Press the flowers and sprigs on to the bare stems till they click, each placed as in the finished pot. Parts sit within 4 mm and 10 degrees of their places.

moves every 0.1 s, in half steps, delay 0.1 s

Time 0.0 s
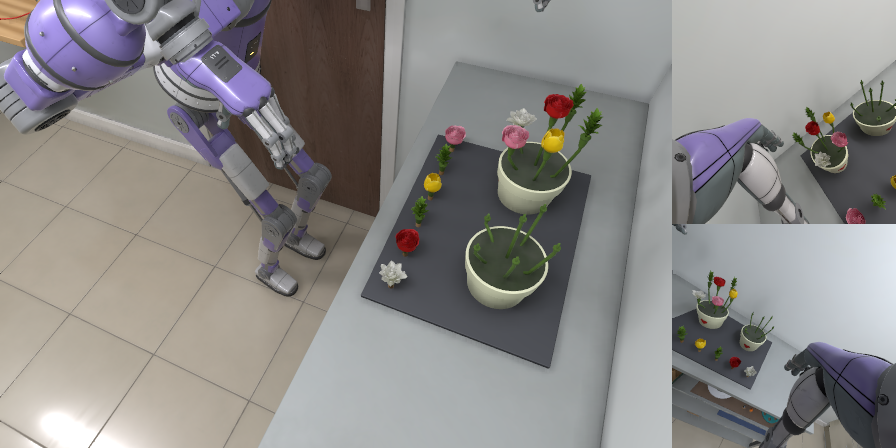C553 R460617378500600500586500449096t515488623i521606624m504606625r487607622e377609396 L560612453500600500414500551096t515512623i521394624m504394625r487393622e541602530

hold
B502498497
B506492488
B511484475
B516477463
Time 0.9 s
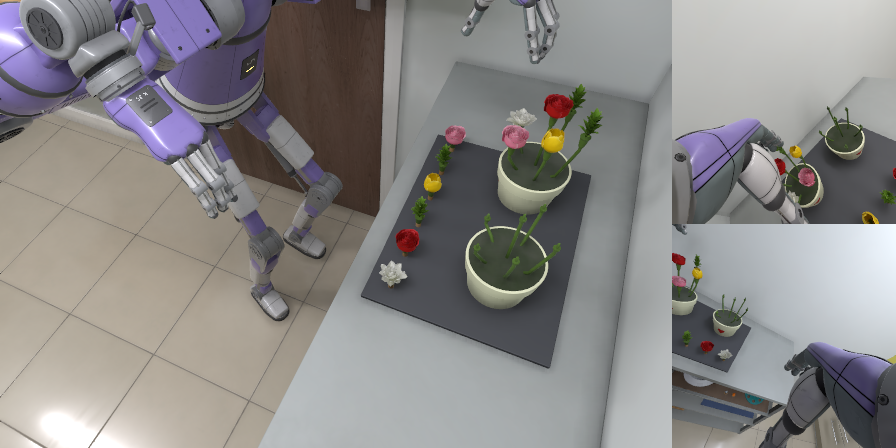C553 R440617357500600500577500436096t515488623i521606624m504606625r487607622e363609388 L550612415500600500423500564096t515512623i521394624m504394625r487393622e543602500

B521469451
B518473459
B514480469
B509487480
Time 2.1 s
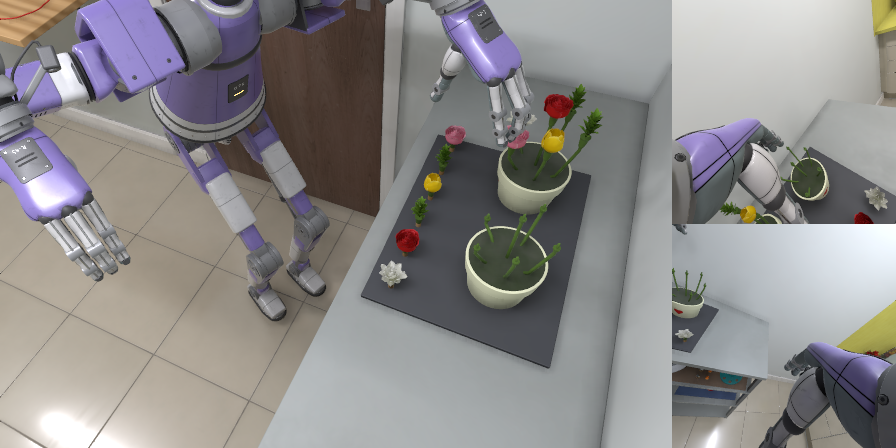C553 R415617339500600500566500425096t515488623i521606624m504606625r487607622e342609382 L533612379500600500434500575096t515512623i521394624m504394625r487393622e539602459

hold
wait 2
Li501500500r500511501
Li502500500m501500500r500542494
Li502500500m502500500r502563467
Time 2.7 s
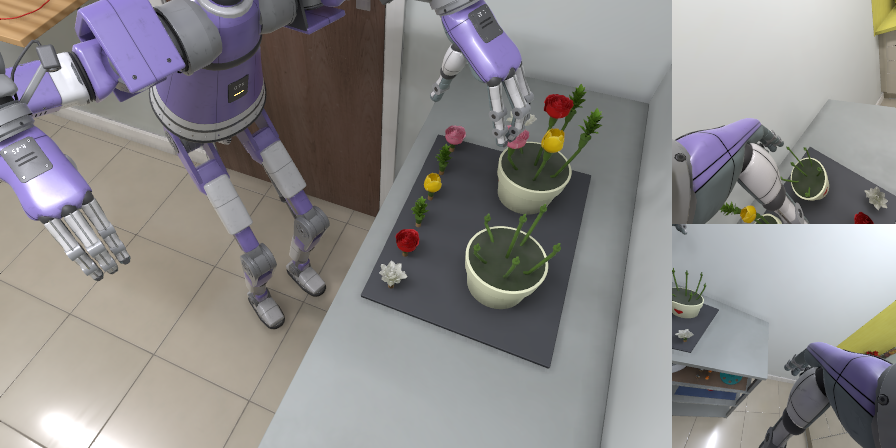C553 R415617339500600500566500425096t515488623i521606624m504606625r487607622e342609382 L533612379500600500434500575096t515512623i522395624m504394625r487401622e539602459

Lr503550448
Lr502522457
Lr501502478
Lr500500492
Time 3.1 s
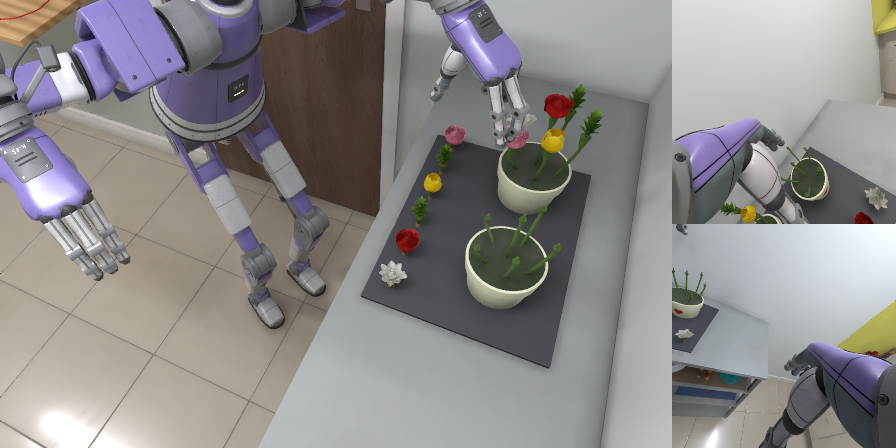C553 R415617339500600500566500425096t515488623i521606624m504606625r487607622e342609382 L533612379500600500434500575096t515512623i523394624m506394625r490460572e539602459

Lr500500496
L497504497
L485516487502496501500
L464536472502490501500e486492480
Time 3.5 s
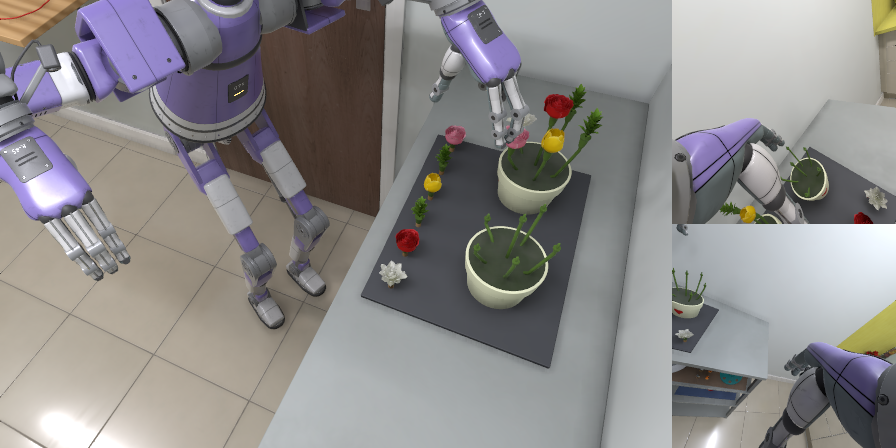C553 R415617339500600500566500425096t515488623i521606624m504606625r487607622e342609382 L533612379500600500434500575096t515512623i523394624m506394625r490460566e539602459

L444558457502484501500e476484469
L433578453500480503500e472484465
L430596453502476501500e464488456
L433602461500472500500e461488456
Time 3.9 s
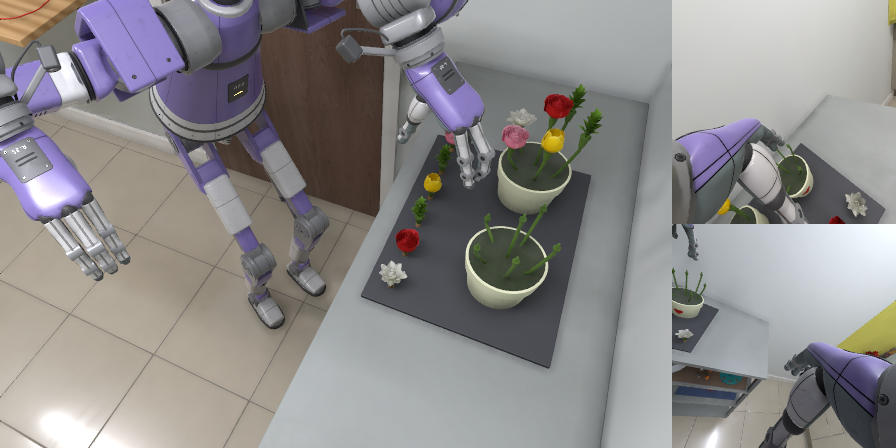C553 R415617339500600500566500425096t515488623i521606624m504606625r487607622e342609382 L521626370498600501425498566096t515512623i523394624m506394625r490460566e535600453

L445598471498472499500e461488459
L460584482498476499500e466488468
L477562490497480497500e474490478
L487536497498488499500e485496487
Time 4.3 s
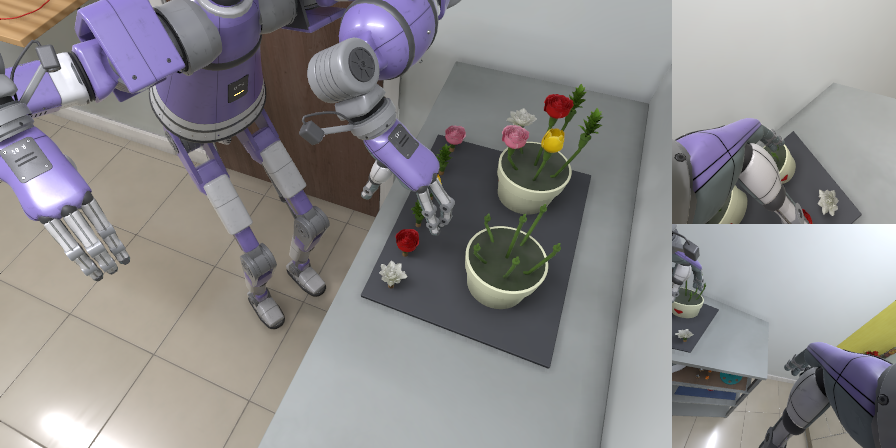C553 R415617339500600500566500425096t515488623i521606624m504606625r487607622e342609382 L511645365499600501414499551096t515512623i523394624m506394625r490460566e527598445

L496516499
hold
hold
hold
L500514500t500495501i500509501m500506500
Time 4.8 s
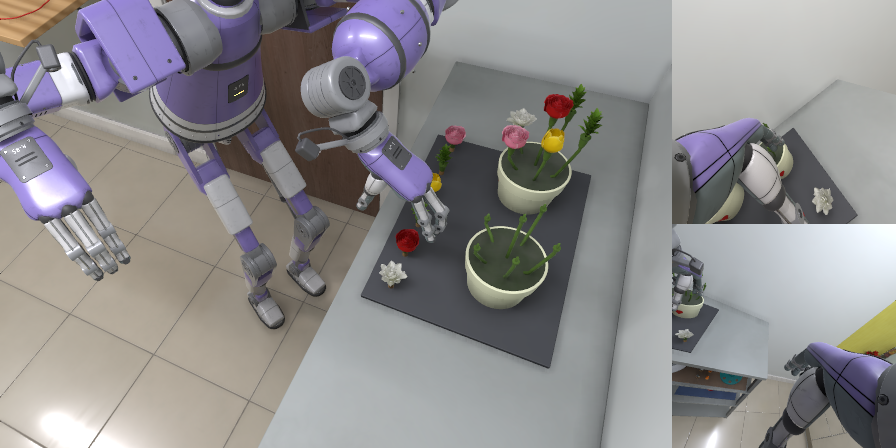C553 R415617339500600500566500425096t515488623i521606624m504606625r487607622e342609382 L510648364500600500412500548096t515512623i523394624m506394625r490460566e525597443

L500530500t500489501i500514501m500511500
L500548500t500489501i501514500m500512500
L500558500t500487500i501511500m500512500
L502566501t500488500i500505500m500512500
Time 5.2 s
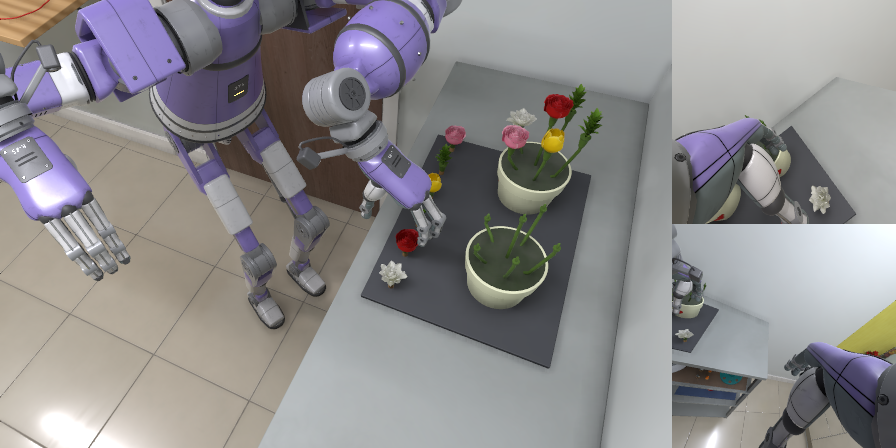C553 R415617339500600500566500425096t515488623i521606624m504606625r487607622e342609382 L510654364500600500412500548081t515502624i523408625m506404625r490460566e525600442

L500564500t500495500i500505500m500505500
L500566500t500495500m500505500
L500562500t500488500i500507500m500505499r500500499
L500550500t500498500i500501500m500502500r500499500
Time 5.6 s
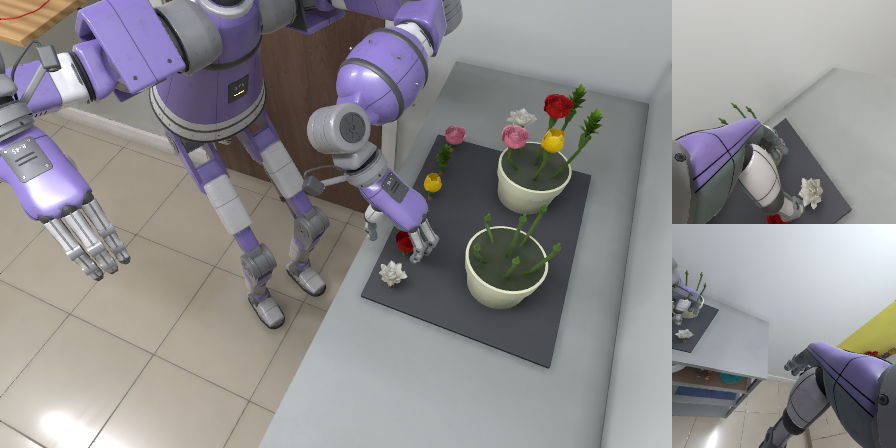C553 R415617339500600500566500425096t515488623i521606624m504606625r487607622e342609382 L510668364500600500412500548063t515493624i524416625m506414625r490460566e526607441

L500534500t500491500i499505500m500505500r500500499
L500520500t500504500i500498500m501499500r500500501
hold
Lm500498500
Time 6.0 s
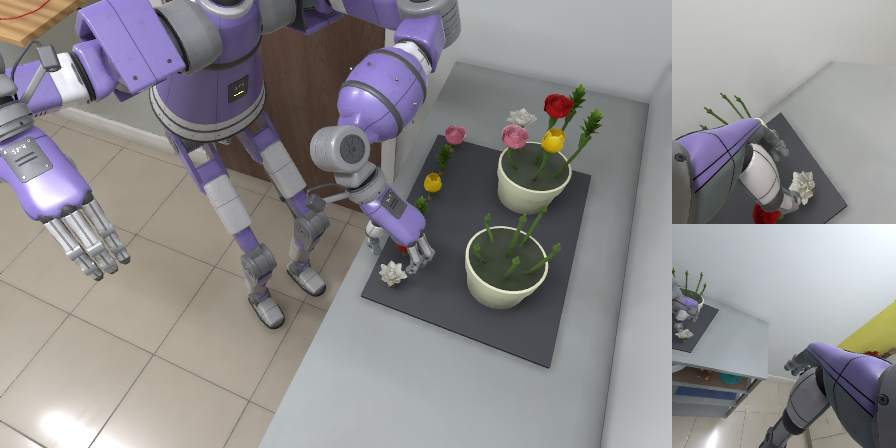C553 R415617339500600500566500425096t515488623i521606624m504606625r487607622e342609382 L510676364500600500412500548051t515485625i523420625m506419625r490460566e527611440

hold
hold
L499512502
L499526502
L499544502
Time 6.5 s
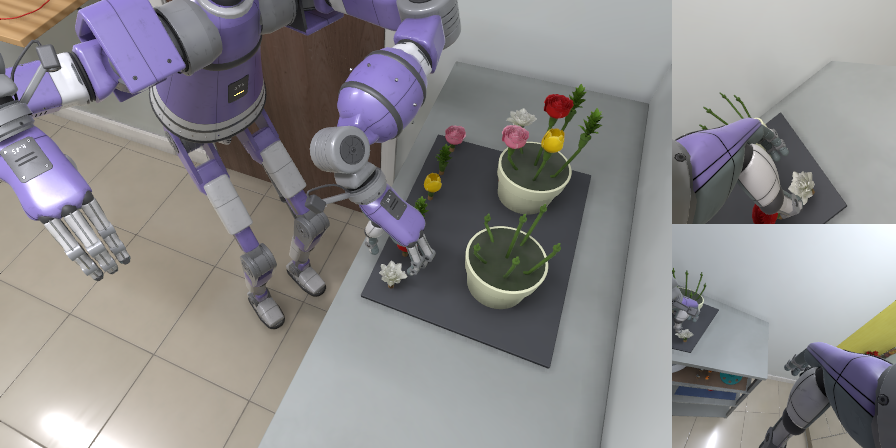C553 R415617339500600500566500425096t515488623i521606624m504606625r487607622e342609382 L510677364500600500412500548058t515490624i524417625m506417625r490460567e527612440

L500550500
L500546500
L500532500
L500516500
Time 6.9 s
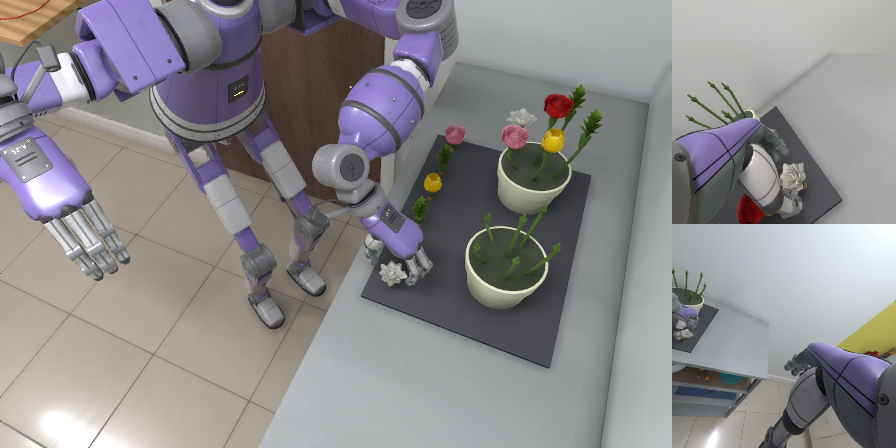C553 R415617339500600500566500425096t515488623i521606624m504606625r487607622e342609382 L510686364500600501412499548058t515490624i524417625m506417625r490460567e526617439

hold
hold
Lt500497500i500503500m500503500
Lt500494500i500505500m500505500
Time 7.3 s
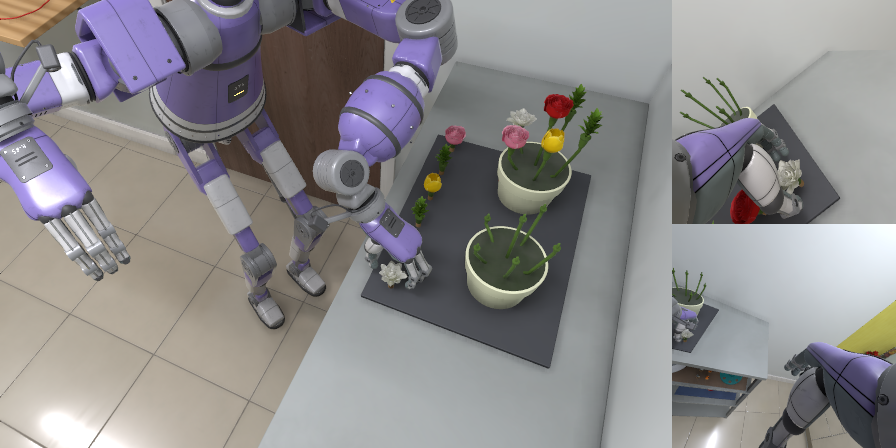C553 R415617339500600500566500425096t515488623i521606624m504606625r487607622e342609382 L510688364500600500412500548058t515490624i524417625m506417625r490460567e526618439

Li500505500
Lt500496500i500505500m500505500
Lt500496500i500505500m500505500
Lt500496500i500505500m500505500
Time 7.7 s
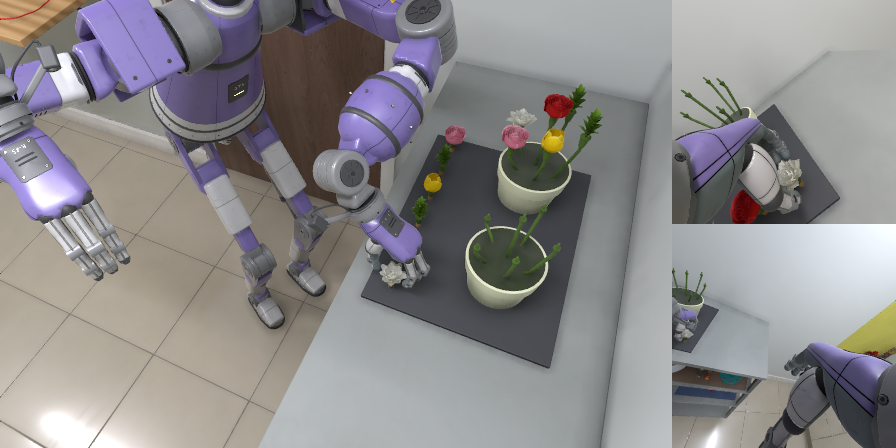C553 R415617339500600500566500425096t515488623i521606624m504606625r487607622e342609382 L510688364500600500412500548046t515484625i524423625m506423625r490460567e526618439

Lt500501500i500499500m500505500
Lt500497500i500501500m500501500r500500499
Lt500491498i499504499m500502499r500500498
Lt501485498i499507499m500504499r500500497
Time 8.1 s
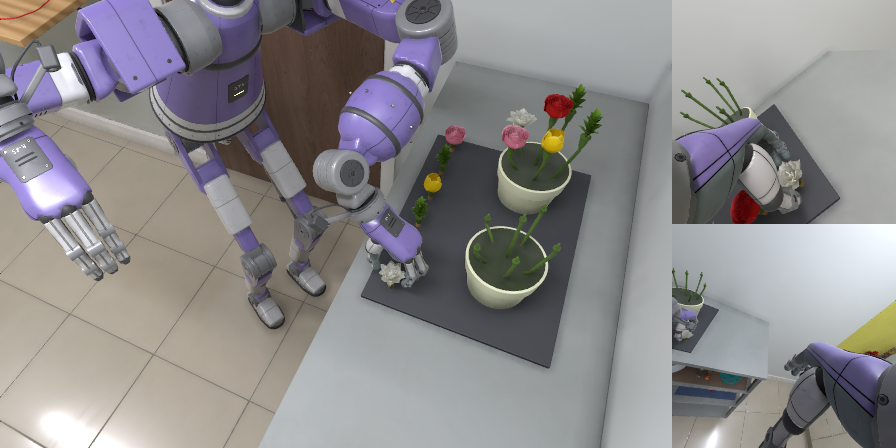C553 R415617339500600500566500425096t515488623i521606624m504606625r487607622e342609382 L510688364500600500412500548044t515484625i524425625m506426625r490460566e526618439

Lt501485497i499507499m500506498r500500497
Lt501486498i500508499m500508498r500500497
Li500509499r500500497
Lr500500497
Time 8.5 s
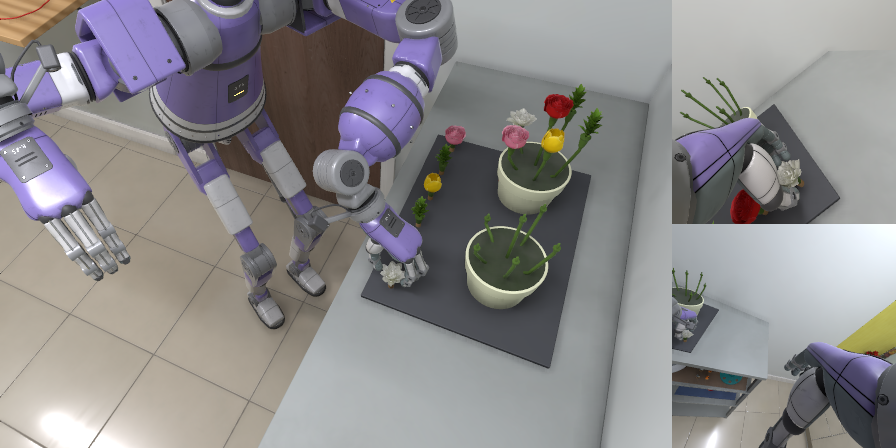C553 R415617339500600500566500425096t515488623i521606624m504606625r487607622e342609382 L510688364500600500412500548039t515480624i524426625m506427625r490460562e526618439

Lt501487498i499507499r500500497
L500498500
L500486500r500499497
L500470500
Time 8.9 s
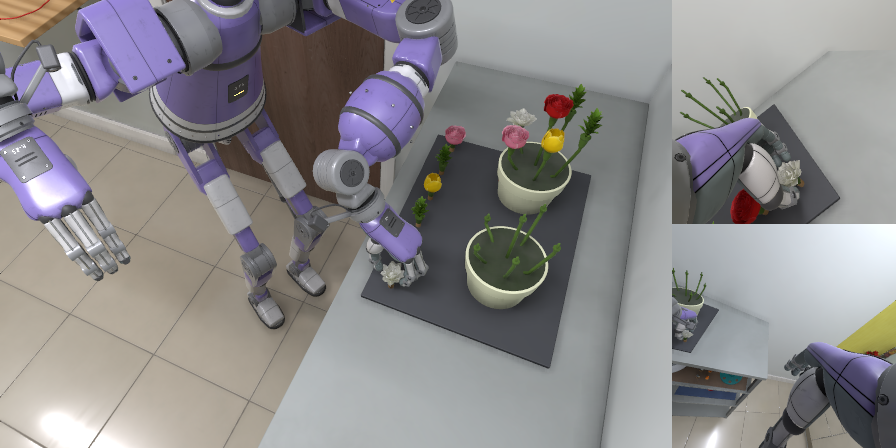C553 R415617339500600500566500425096t515488623i521606624m504606625r487607622e342609382 L510688365500600500412500548037t515479624i524428625m506428625r490460559e526618439

L506452502t500486497i499508498m500508498
L516436506r500499499
L535424512
L551422517
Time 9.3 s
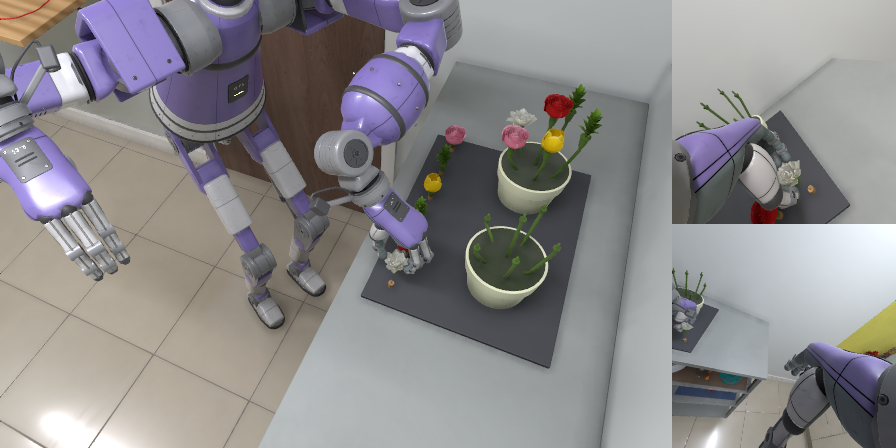C553 R415617339500600500566500425096t515488623i521606624m504606625r487607622e342609382 L512677365500600500412500548035t515479624i523429625m506429625r490458556e528613441

L564426521i500507499r500499499
L574434524
L578442525
L579446528
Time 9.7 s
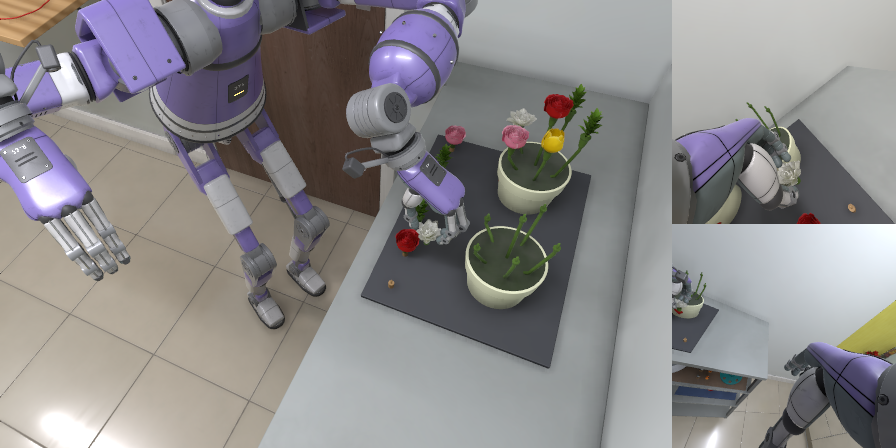C553 R415617339500600500566500425096t515488623i521606624m504606625r487607622e342609382 L526662370500600500412500548034t515478624i524429625m506429625r490457556e534605450

L582448528
L582454528
L574464524
L564478521
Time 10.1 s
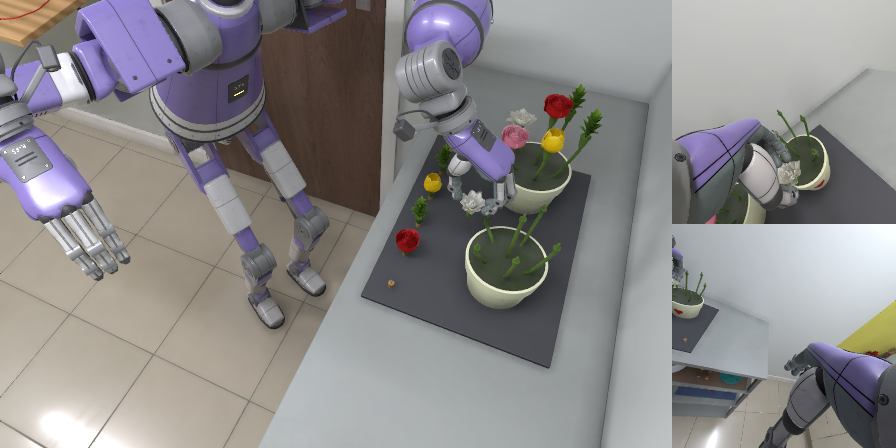C553 R415617339500600500566500425096t515488623i521606624m504606625r487607622e342609382 L543651376499600500412499548034t515478624i524429625m507429625r490457555e540601461

L542498515
L520514507e505500512
L506516502
hold
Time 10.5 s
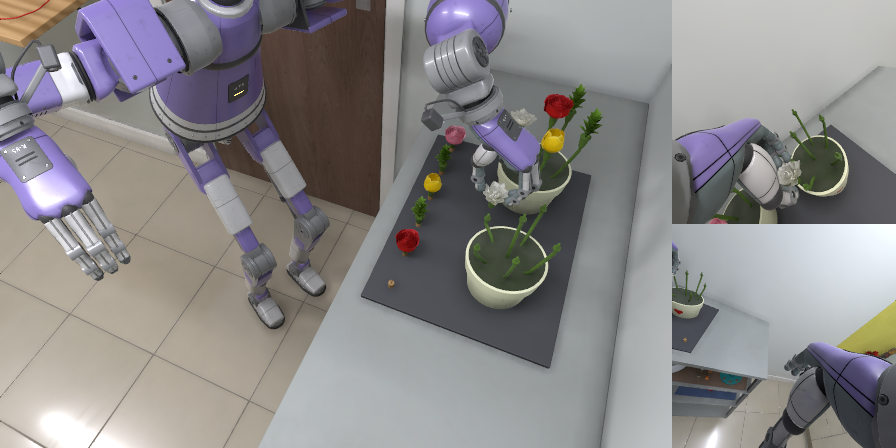C553 R415617339500600500566500425096t515488623i521606624m504606625r487607622e342609382 L551651379500600500413499548035t515479624i524429625m507429625r490457555e542601466

hold
hold
hold
Lt502484497i499507499m499507498
hold
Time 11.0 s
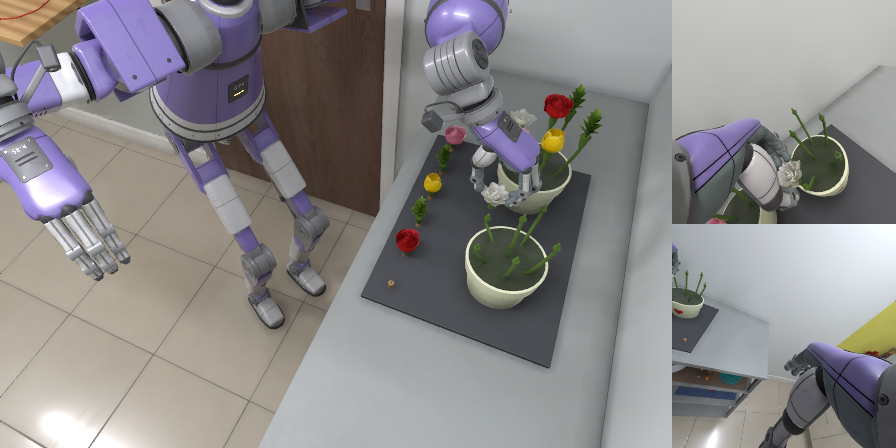C553 R415617339500600500566500425096t515488623i521606624m504606625r487607622e342609382 L551652379500600500412500548038t515481624i524428625m506428625r490457555e542601466

hold
L500502500
L501506498
L501512498
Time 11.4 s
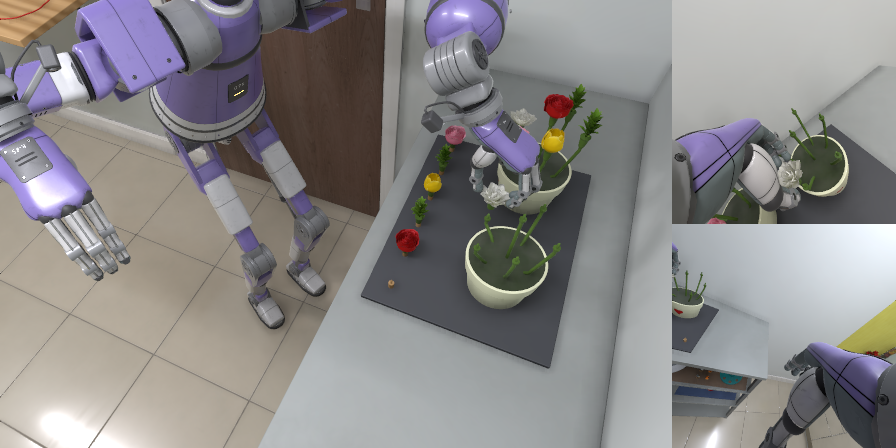C553 R415617339500600500566500425096t515488623i521606624m504606625r487607622e342609382 L551652379500600500412500548040t515482624i524427626m506427625r490457555e542601466

L500512500
L500512500
L500512500
L500514500
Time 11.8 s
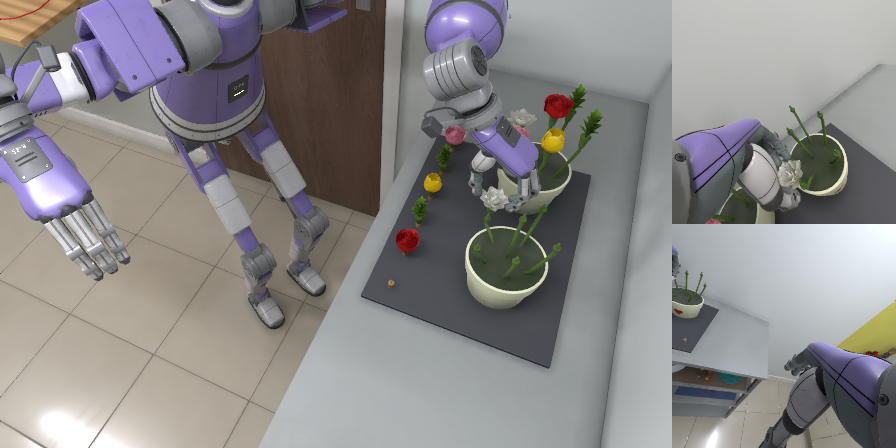C553 R415617339500600500566500425096t515488623i521606624m504606625r487607622e342609382 L551654378500600500412500548041t515483625i524426626m506427625r490457555e542602466

L500512500
L500510500
L500510500
L500512500
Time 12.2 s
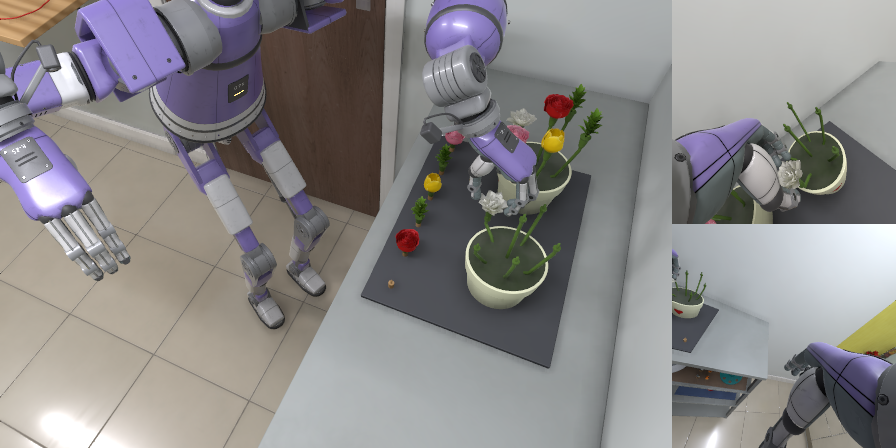C553 R415617339500600500566500425096t515488623i521606624m504606625r487607622e342609382 L551657378500600500412500548041t515483625i524426626m506427625r490457555e542604465

L500510500
L500506500
hold
hold
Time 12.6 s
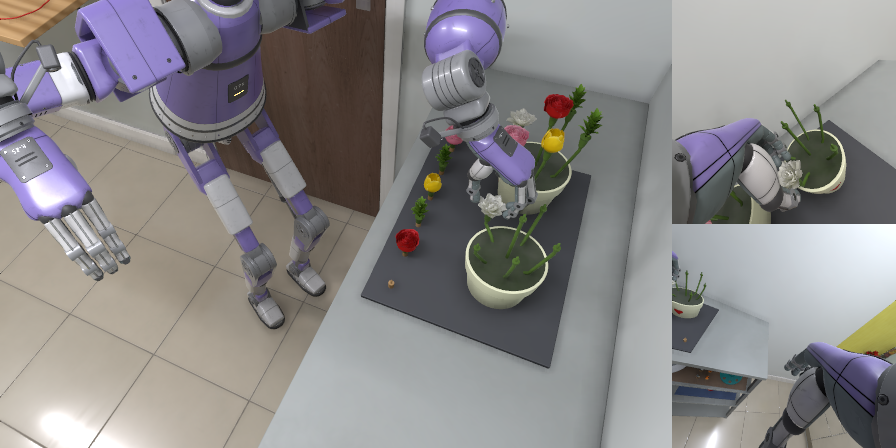C553 R415617339500600500566500425096t515488623i521606624m504606625r487607622e342609382 L551659378500600500412500548041t515483625i524426626m505427625r490457555e543604465

L500504500t501478495i499511497m500509497r500500501
L500508500t503466491i498517496m500515495
L500512500t504460487i498520495m500518494
L500518500500500500500
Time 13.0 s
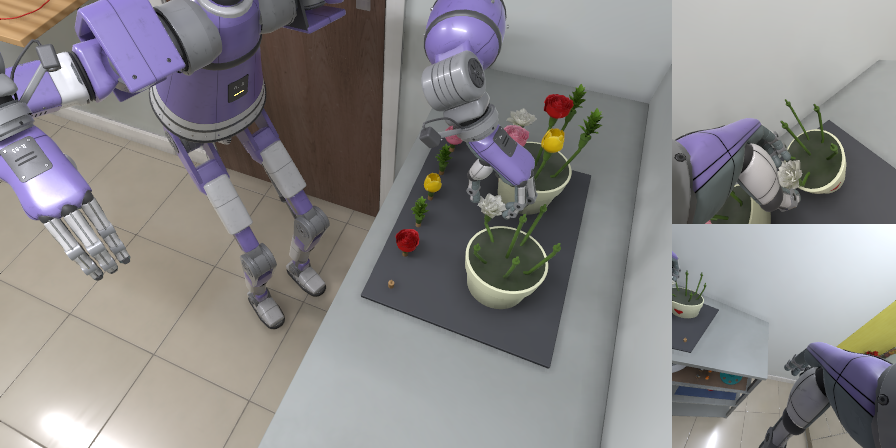C553 R415617339500600500566500425096t515488623i521606624m504606625r487607622e342609382 L551659379500600500412500548040t515482624i524427625m506428625r490457556e543605465

L501524498m500518494
L501530498i497520495r500500499
L501530498
hold
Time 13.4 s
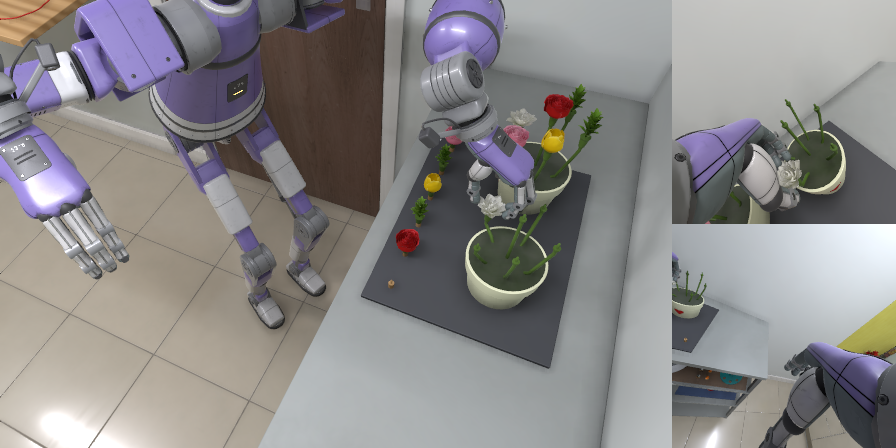C553 R415617340500600500566500425096t515488623i521606624m504606625r487607622e342609382 L551659378500600499412501548040t514482624i524427625m506428625r490457556e543605465

hold
L502532501t506451480i497525492m500523491
L502534501t506449478i497526492m500524490
L502538501t506449477
L502540501
hold
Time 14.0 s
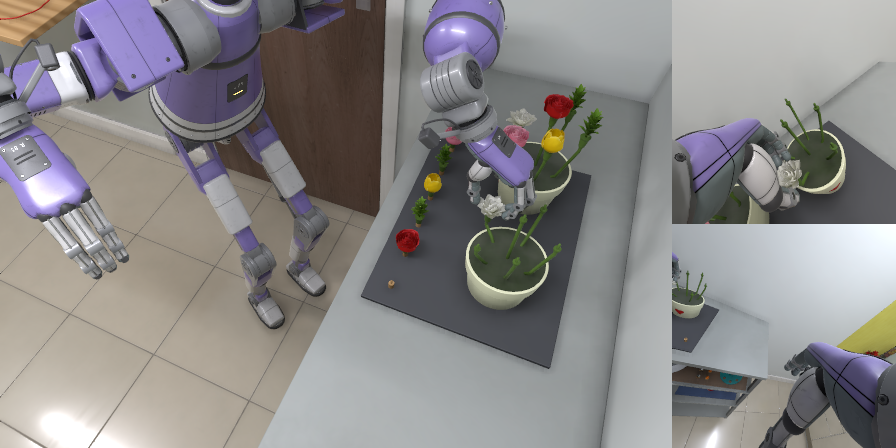C553 R415617340500600500566500425096t515488623i521606624m504606625r487607622e342609382 L551660378500600499412501548039t514482624i524427625m507428625r490457555e543605465

hold
L500530500
L500522500
L501512498
L500504500
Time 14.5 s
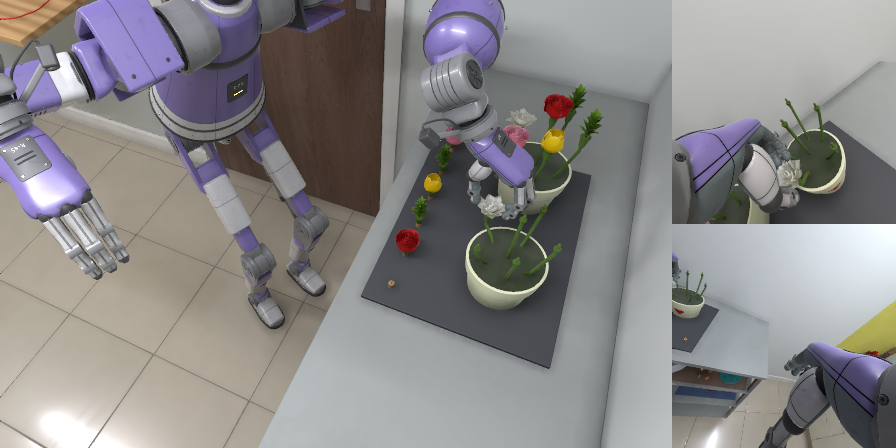C553 R415617339500600500566500425096t515488623i521606624m504606625r487607622e342609382 L551659378500600499412501548039t514482624i524427625m507428625r490457555e543605465

L500500500
L500496500
L500496500
hold
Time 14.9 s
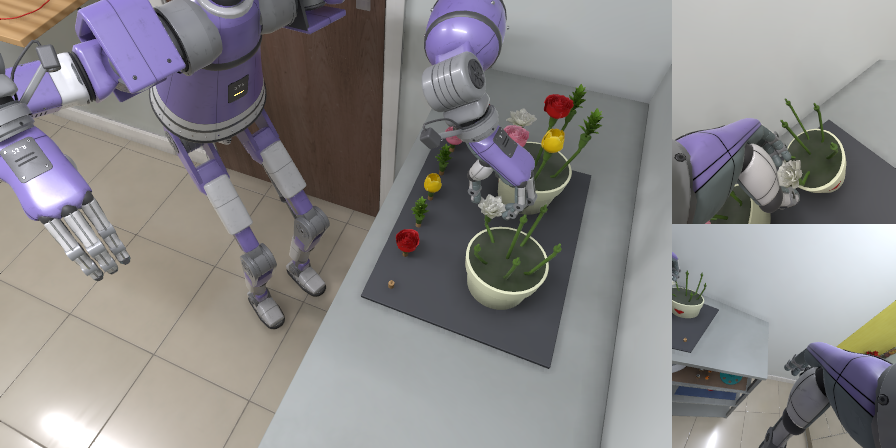C553 R415617339500600500566500425096t515488623i521606624m504606625r487607622e342609382 L551659378500600500412500548039t514482624i525427625m507428625r490457555e543605465

hold
Lt503472493i498514497m499513496
L500498500t500501500i500501500m500501500
Li500499500m500499500
Lt500501500i500498500m500499500
Lt500501500i500498500m500498500
L500496500i500498500m500498500
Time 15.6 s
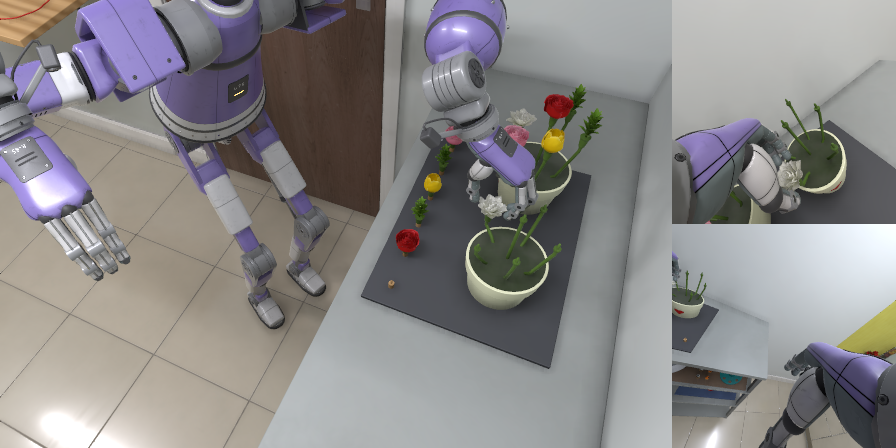C553 R415617339500600500566500425096t515488623i521606624m504606625r487607622e342609382 L551659378500600500412500548045t514485624i525425626m507426626r490457555e543605465

L500484500t500506500i499493500m500492500r500501504
L499470504t501506500i499493500m500492500r500501505
L492460525500498500500t501503500i499496500m500495500r500501506
L485460551500494500500t501497500i500501500m500501500r500502507
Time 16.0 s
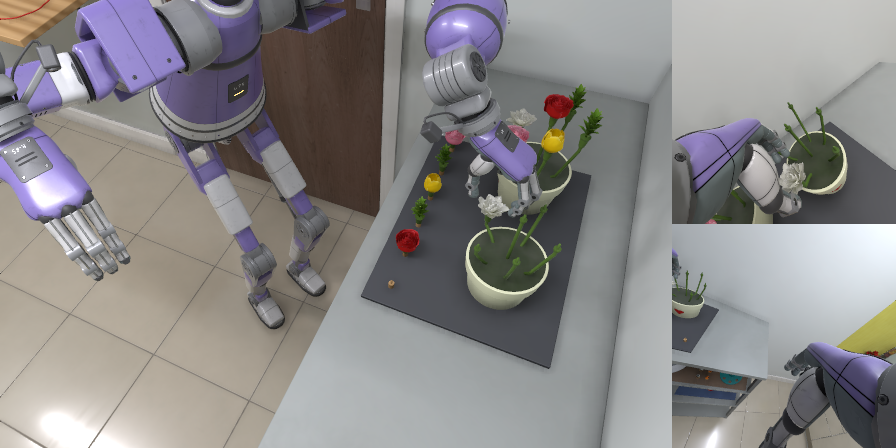C553 R415617339500600500566500425096t515488623i521606624m504606625r487607622e342609382 L551655379500600500412500548056t514489624i524419626m507419626r490458559e543603466

L480470572503488500500t501487499i499506499m499507499r500501505
L478484581504482498500t500497500i500502500m500502500r500501503
L481494568503484500500t500488499i499506500m500506499
L485500551504488501500t499504500i500499500m500498500r500500501
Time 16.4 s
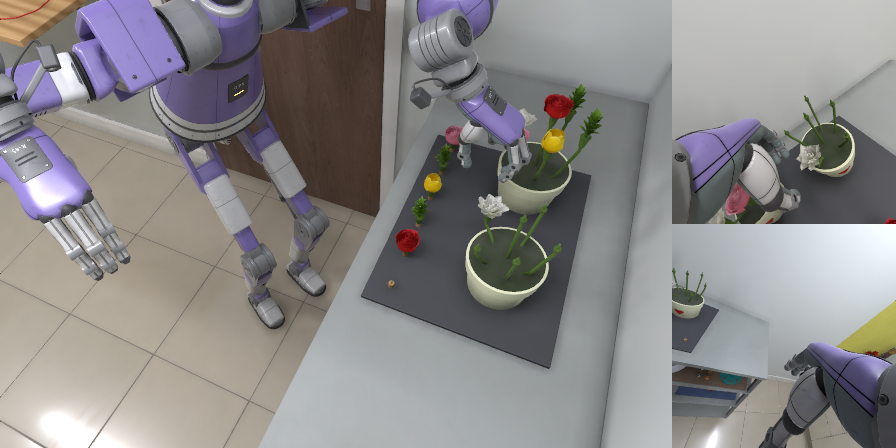C553 R415617339500600500566500425096t515488623i521606624m504606625r487607622e342609382 L547649392501600501409500541045t516482624i523422625m506422625r490460565e545599475

L491500532504492501500t500504500
L493500520503494500500
L491502529503490500500m500499500e500490513
L488504548503484500500
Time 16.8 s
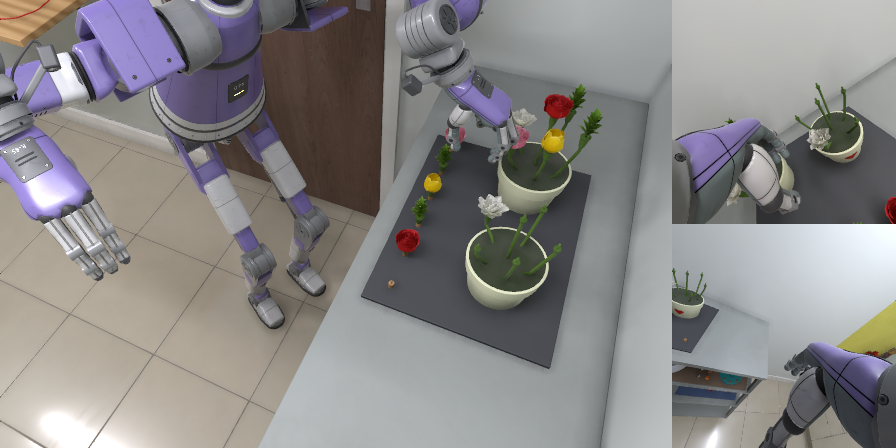C553 R415617339500600500566500425096t515488623i521606624m504606625r487607622e342609382 L545649400500600502406500535049t515485624i523421625m506421625r490460566e546599480

L488508572504478501500
L490514589506472500500
L495524598507468498500
L502530596508466499500
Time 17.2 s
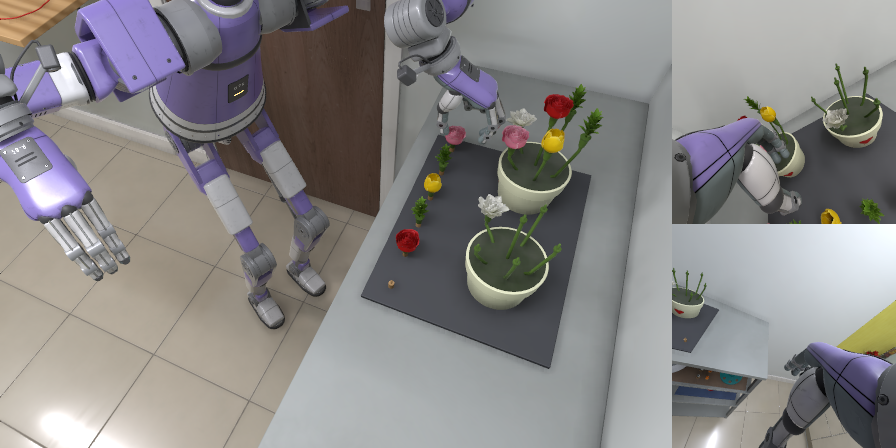C553 R415617339500600500566500425096t515488623i521606624m504606625r487607622e342609382 L542650414500600505402499520050t515486624i523421625m506420625r490460566e547598487

L508532583507470501500
L512532566506474500500e503504537
L510524543503482500500e498492524
L508516528503488500500e497492513
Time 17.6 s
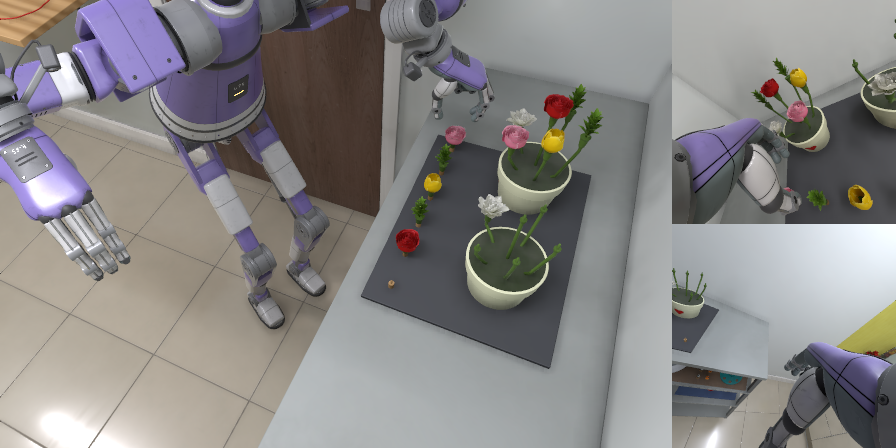C553 R415617339500600500566500425096t515488623i521606624m504606625r487607622e342609382 L543657432499600509400499498050t515486624i523421625m506420625r490460566e548601496

L507514519503492500500
L509518523503492500500
L514528539503490500500
L518540553503486500500
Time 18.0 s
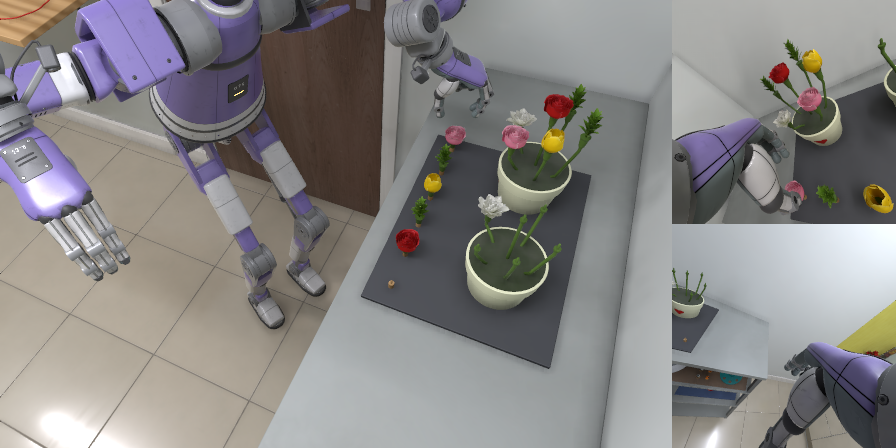C553 R415617339500600500566500425096t515488623i521606624m504606625r487607622e342609382 L545660437499599510400500491050t515486624i523421625m506420625r490460566e548601499

L520550557503484500500
L518554553503488500500
L514548536
L505536515
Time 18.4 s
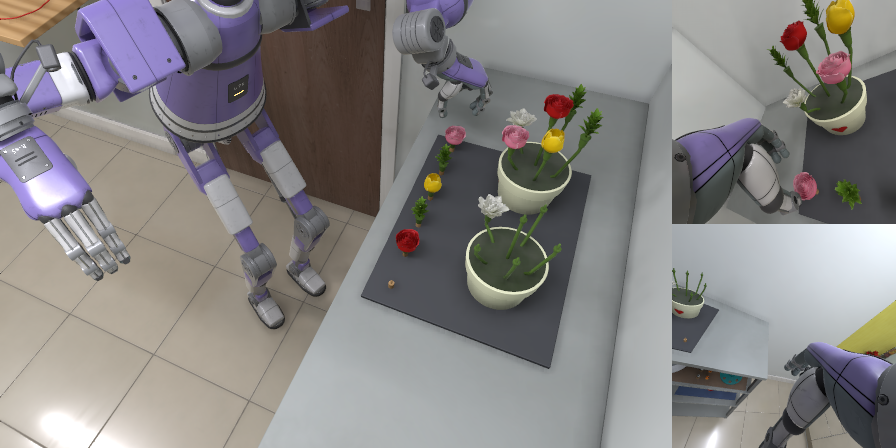C553 R415617339500600500566500425096t515488623i521606624m504606625r487607622e342609382 L549670448498599512402500481050t515486624i523421625m506420625r490460566e549607508

L502520504
hold
hold
L500500500
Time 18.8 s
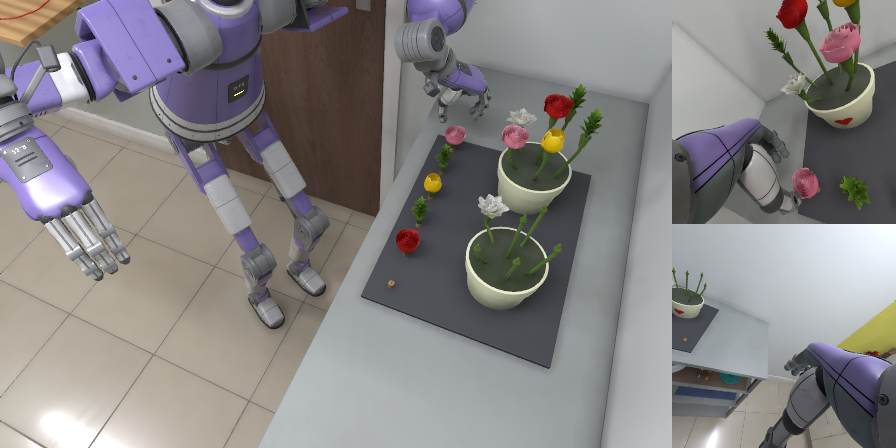C553 R415617339500600500566500425096t515488623i521606624m504606625r487607622e342609382 L549675451498599512402500481050t515486624i523421625m506420625r490460566e549610510

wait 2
L500514500
L499528502
L499544502e503510490
L500550500e503510487
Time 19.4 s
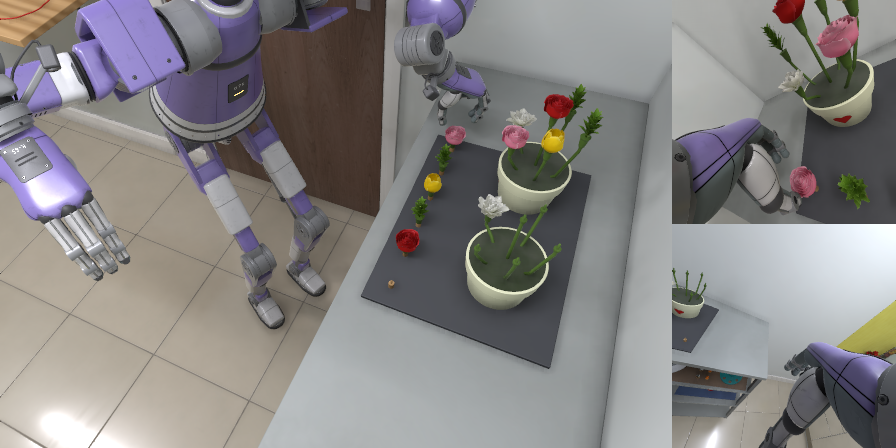C553 R415617339500600500566500425096t515488623i521606624m504606625r487607622e342609382 L549678451498599512402500481050t515486624i523421625m506420625r490460566e549611509

L500544500
L499534502
L500516500
hold
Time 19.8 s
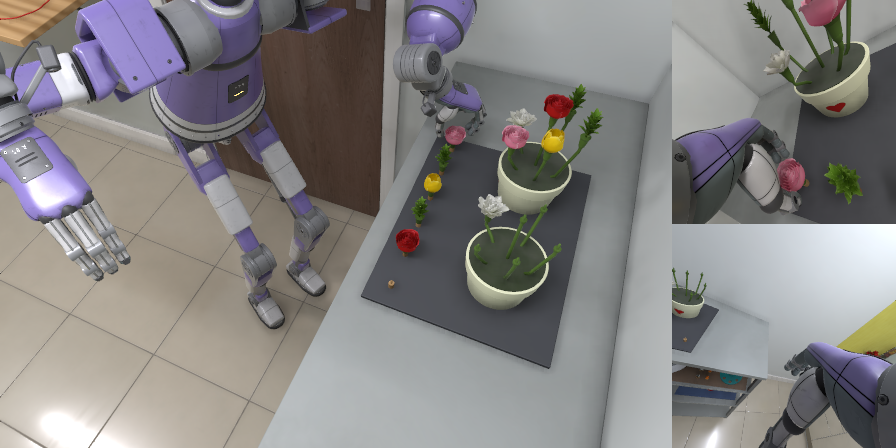C553 R415617339500600500566500425096t515488623i521606624m504606625r487607622e342609382 L549687451498599512402500481050t515486624i523421625m506420625r490460566e550613507

hold
Lt500497500i500503500m500503500
Lt500495500i500505500m500505500
Lt500495500
Lt500496500i500505500m500505500
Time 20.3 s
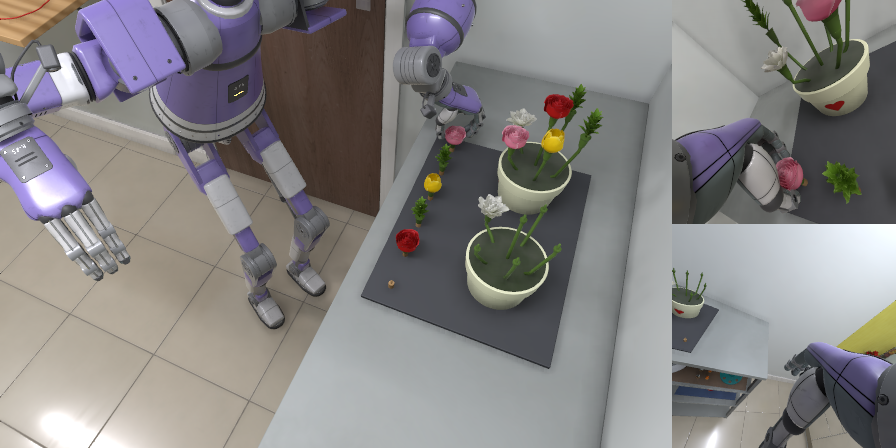C553 R415617339500600500566500425096t515488623i521606624m504606625r487607622e342609382 L549687451498599512402500481043t515482624i523425625m506424625r490460566e550614507

Lt500496500i500505500m500505500
Li500504500m500505500
Lt500501500i500505500m500505500
Lt500497500i500501500m500501500
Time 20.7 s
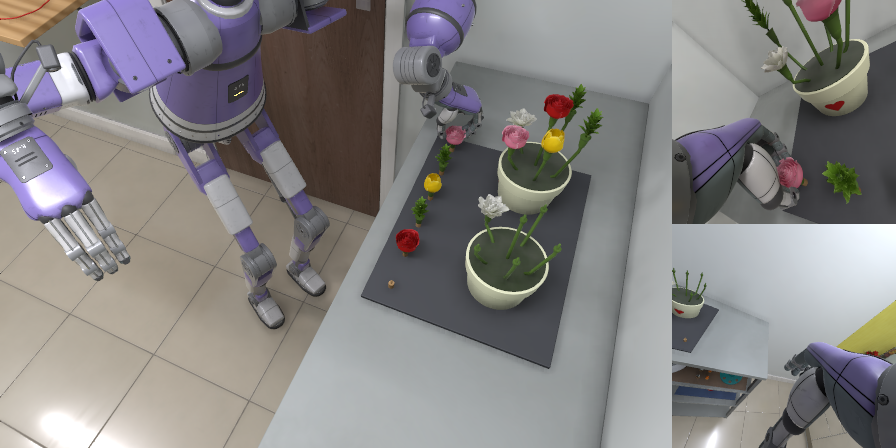C553 R415617339500600500566500425096t515488623i521606624m504606625r487607622e342609382 L549687451498599512402500481036t515480624i524429625m506429625r490460566e550614507

Lt500491498i500502499m500502499r500500498
Lt501484497i500504499m500503498r500500497
Li499506499m500505498r500500497
Lt501487498i499508499m500508498r500500497
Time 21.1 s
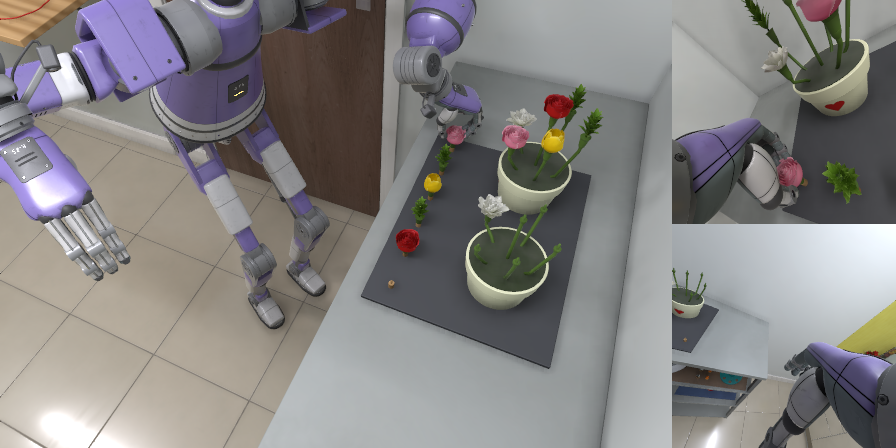C553 R415617339500600500566500425096t515488623i521606624m504606625r487607622e342609382 L549687451498599512402500481033t515477624i524429625m506429625r490460564e550614507

Li499508498r500500497
Lt501487497i499508498r500500497
Lr500500497
L500498500
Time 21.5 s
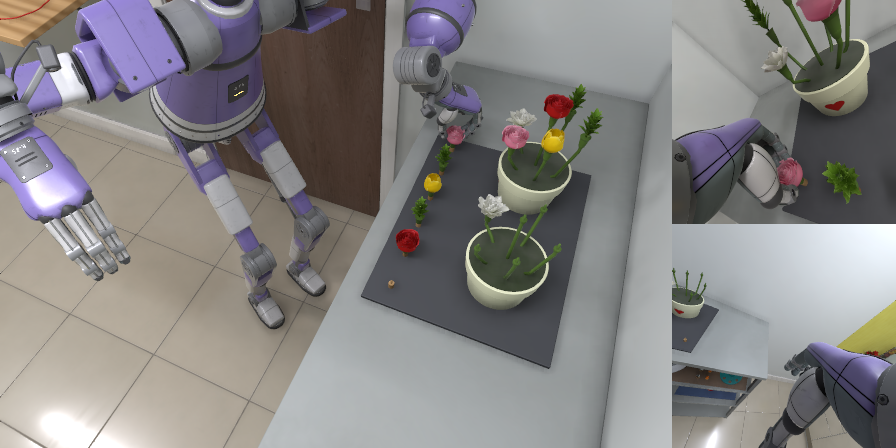C553 R415617339500600500566500425096t515488623i521606624m504606625r487607622e342609382 L549687451498599512402500481030t515477624i523432625m506431625r490460560e550614507

L500486500r500499497
L498468499
L496446489
L491430477r500499499
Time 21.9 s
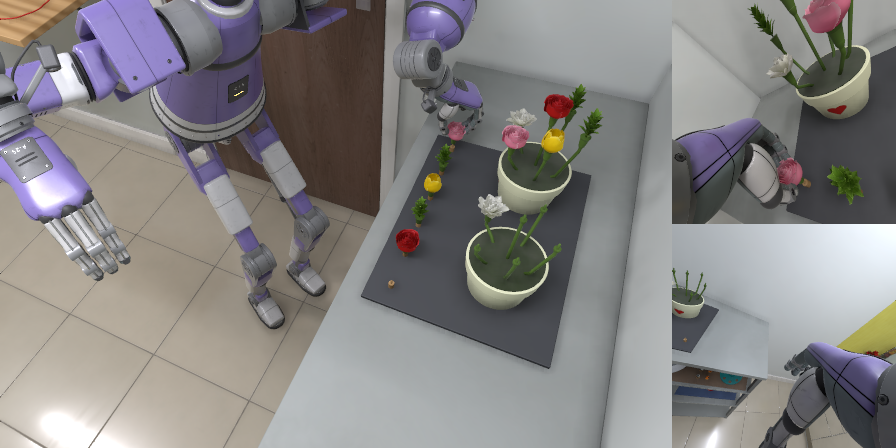C553 R415617339500600500566500425096t515488623i521606624m504606625r487607622e342609382 L549683450498599512402500481029t515476624i523432625m507432625r490459557e549613507

L482426453500504500500
L475432437500510500500
L473444430500514500500e494460434
L475462437502512501500e493464441
